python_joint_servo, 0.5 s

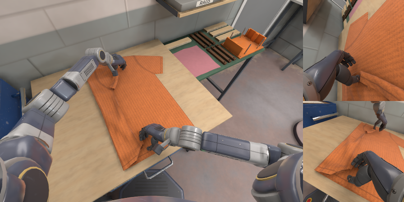R joints 63 45 -130 118 23 -43 54, 278 26 160, -25 36 -90, 83 55 0, 36, tips 15 21 124, 21 73 125, 4 72 125, -12 73 121, -27 75 109. L joints 22 62 -66 37 67 -42 -47, 721 200 160, 22 22 -95, -69 72 0, 41, tips 15 -19 124, 21 -75 125, 4 -75 125, -13 -75 122, -28 -78 110. Torso joints 659. Base. Head 0 57. Camera 104 0 774, 54 0 -84, 0 -100 0
right.servo_j([1.101, 0.793, -2.266, 2.060, 0.396, -0.745, 0.946])
right.gripper.move(0.036)
right.move_thumb(0.015, 0.021, 0.124)
right.move_index(0.021, 0.073, 0.125)
right.move_middle(0.004, 0.072, 0.125)
right.move_ring(-0.012, 0.073, 0.121)
right.move_little(-0.027, 0.075, 0.109)
left.servo_j([0.381, 1.085, -1.148, 0.640, 1.165, -0.728, -0.820])
left.gripper.move(0.041)
left.move_thumb(0.015, -0.019, 0.124)
left.move_index(0.021, -0.075, 0.125)
left.move_middle(0.004, -0.075, 0.125)
left.move_ring(-0.013, -0.075, 0.122)
left.move_little(-0.028, -0.078, 0.110)
torso.move(0.659)
base.move(0.000, 0.000, 0.000)
head.move(-0.001, 0.999)

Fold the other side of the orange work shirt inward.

right.servo_j([1.112, 0.903, -2.207, 2.144, 0.487, -0.777, 0.929])
right.gripper.move(0.043)
right.move_thumb(0.015, 0.018, 0.124)
right.move_index(0.021, 0.076, 0.125)
right.move_middle(0.004, 0.076, 0.125)
right.move_ring(-0.012, 0.076, 0.121)
right.move_little(-0.027, 0.078, 0.109)
left.servo_j([0.390, 1.105, -1.148, 0.676, 1.147, -0.759, -0.783])
head.move(-0.002, 0.996)
